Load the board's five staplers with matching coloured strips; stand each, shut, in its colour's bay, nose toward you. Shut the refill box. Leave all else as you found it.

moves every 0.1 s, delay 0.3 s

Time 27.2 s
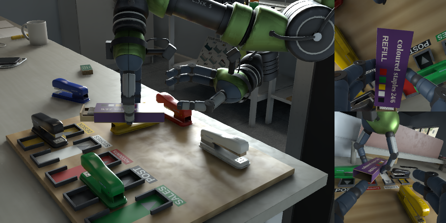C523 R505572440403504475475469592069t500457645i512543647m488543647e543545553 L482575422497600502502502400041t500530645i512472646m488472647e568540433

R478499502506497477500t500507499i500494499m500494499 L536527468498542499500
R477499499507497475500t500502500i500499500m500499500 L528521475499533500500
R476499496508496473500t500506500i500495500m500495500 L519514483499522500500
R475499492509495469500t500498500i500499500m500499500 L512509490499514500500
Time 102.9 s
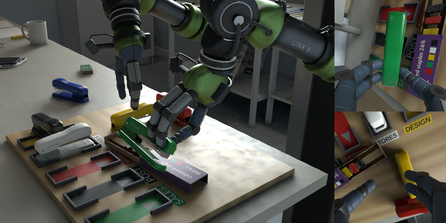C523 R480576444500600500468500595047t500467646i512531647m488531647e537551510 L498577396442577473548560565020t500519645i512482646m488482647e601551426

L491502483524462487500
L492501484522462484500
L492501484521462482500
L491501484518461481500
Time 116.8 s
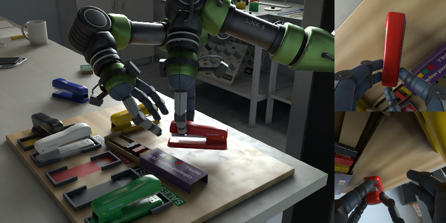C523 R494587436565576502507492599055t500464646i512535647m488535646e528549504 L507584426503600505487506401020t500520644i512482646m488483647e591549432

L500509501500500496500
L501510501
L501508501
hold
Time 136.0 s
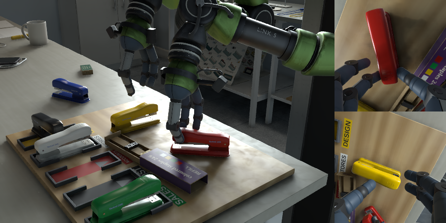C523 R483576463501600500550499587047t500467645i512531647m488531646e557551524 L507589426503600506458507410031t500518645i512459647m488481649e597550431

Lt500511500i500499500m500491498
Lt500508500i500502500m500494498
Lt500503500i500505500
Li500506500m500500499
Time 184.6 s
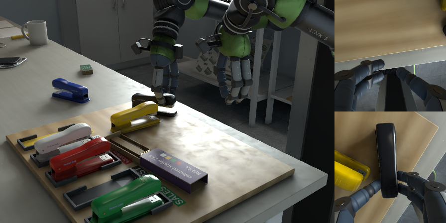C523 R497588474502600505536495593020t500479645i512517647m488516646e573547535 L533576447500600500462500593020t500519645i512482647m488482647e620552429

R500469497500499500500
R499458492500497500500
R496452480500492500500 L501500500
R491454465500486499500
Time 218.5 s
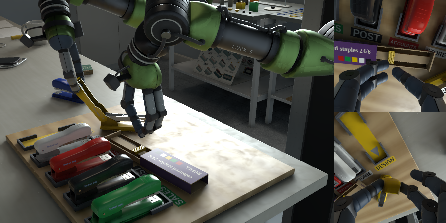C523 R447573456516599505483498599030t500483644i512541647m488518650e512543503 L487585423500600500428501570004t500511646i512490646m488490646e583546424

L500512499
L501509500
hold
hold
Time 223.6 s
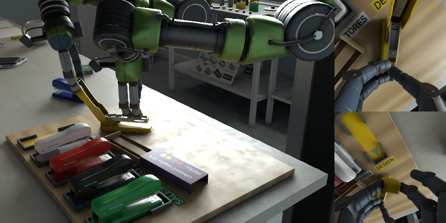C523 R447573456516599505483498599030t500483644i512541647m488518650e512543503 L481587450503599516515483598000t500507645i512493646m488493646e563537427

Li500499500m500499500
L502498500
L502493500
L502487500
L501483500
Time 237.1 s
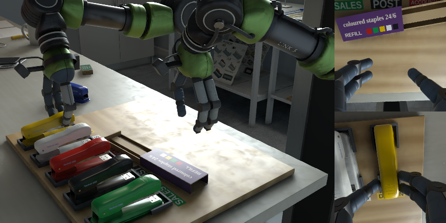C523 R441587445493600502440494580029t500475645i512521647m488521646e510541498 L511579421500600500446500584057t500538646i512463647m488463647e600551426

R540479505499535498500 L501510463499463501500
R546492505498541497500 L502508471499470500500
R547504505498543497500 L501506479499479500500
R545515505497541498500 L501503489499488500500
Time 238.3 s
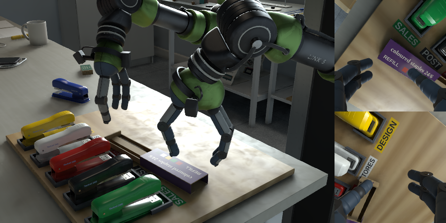C523 R469586449501600500526500597058t500462645i512537647m488537646e542552514 L512585400500600500404500527058t500538646i512463647m488463647e606552427

hold
R502504500501500500500 L501503501
R502509500 L502508501
R502513500 L502513501
R501515500 L502514501501500500500
R501514500 L501512500
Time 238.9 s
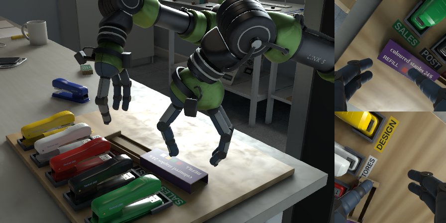C523 R469586449500600500527500596058t500462645i512537647m488537646e542552514 L511585400500600500404500527058t500538646i512463647m488463647e606552426

R501512500 L501509500
R503507498
R506503495
R511501490
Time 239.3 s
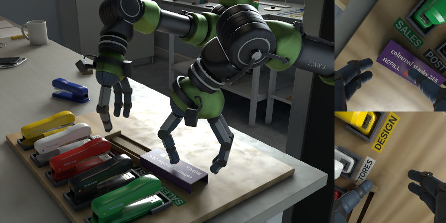C523 R470591449501600500527499596058t500462645i512537647m488537646e543552515 L512590401500600500404500527058t500538646i512463647m488463647e607552427

R515500484
R521499479
R525499475
R527499473
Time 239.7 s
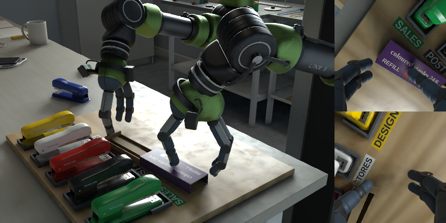C523 R471593448501600500527499596058t500462645i512537647m488537646e544552515 L512590401499600501404499527057t500537645i512463647m488463647e608552427

R528500472 Lt500502500
R528500472
R527500472
R524499476
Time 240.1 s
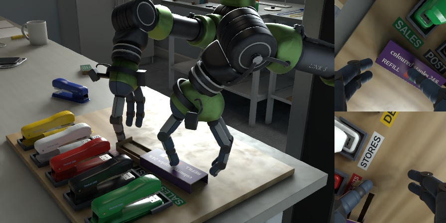C523 R479593440500600501527499596058t500462645i512537647m488537646e545552515 L511590401499600501404499527057t500537645i512463647m488463647e608552427

R520499480
R515499485
R511499489
Lt500502501
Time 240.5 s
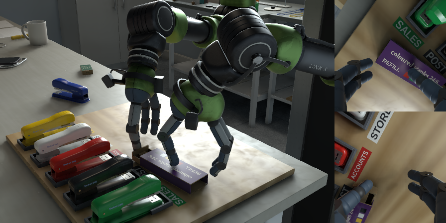C523 R486593431500600501527499596058t500462645i512537647m488537646e545552514 L512590400499600501404499527057t500538645i512463647m488463647e608552427

hold
R503500499500500500500
hold
Rt500498500
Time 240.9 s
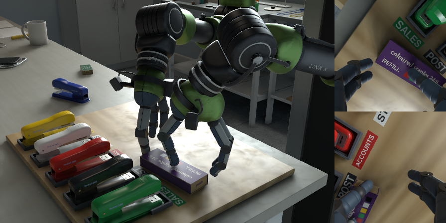C523 R491593426500600501527499596057t500463645i512537647m488537646e544552513 L512590400499600501404499527057t500537645i512463647m488463647e608552427

hold
hold
R501495501t500497500 L502498501t500500501
R500488502500499500500 L503492501
R500474505 L505478501
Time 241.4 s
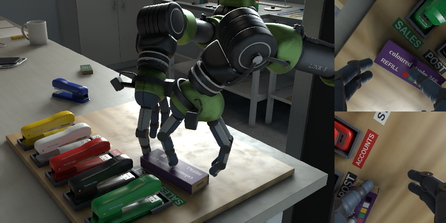C523 R491593426500600500528500596056t500463645i512537647m488537646e544552513 L511590400499600501404499527059t500539646i512463647m488463647e608552427

R502458510t500499500 L509461501t500499499
R505446514t500501500 L514449502
R508440516499500500500 L518444502
R508447515 L518451502
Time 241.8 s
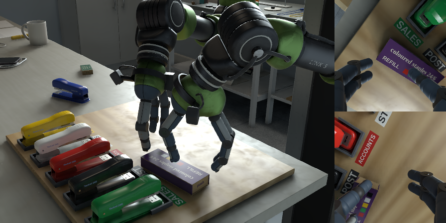C523 R491590426500600500527500596059t500461645i512537647m488537646e544552513 L512588400500600501404499527059t500539647i512463647m488463647e607552427

R507459512 L514462502
R505475507 L509476501
R503487504
hold
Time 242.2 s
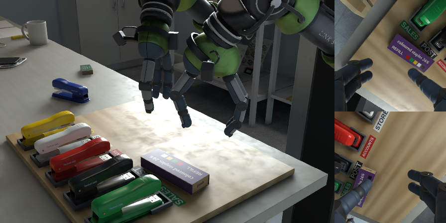C523 R494570432500600499527501596058t500462645i512537647m488537646e544552512 L518570401499600501404499527058t500538645i512463647m488463647e607552426

L501499501
hold
hold
hold
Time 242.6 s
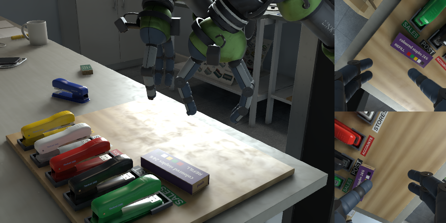C523 R494566433500600500527500596058t500462645i512537647m488537646e543552511 L519565401500600501404500527058t500538645i512463647m488463647e606551426

hold
hold
R500500501
hold
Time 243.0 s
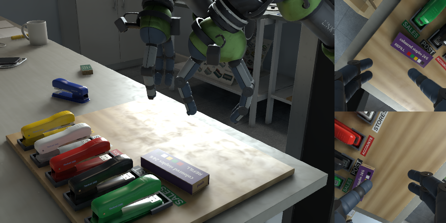C523 R494566433500600500527500596058t500462645i512537647m488537646e543552511 L519565401500600501404500527058t500538645i512463647m488463647e605551426

hold
hold
hold
hold
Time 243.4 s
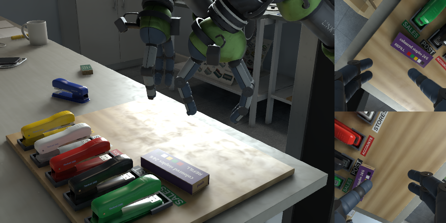C523 R494566433500600500527500596058t500462645i512537647m488537646e543552511 L519565401500600501404500527058t500538645i512463647m488463647e605551426

done
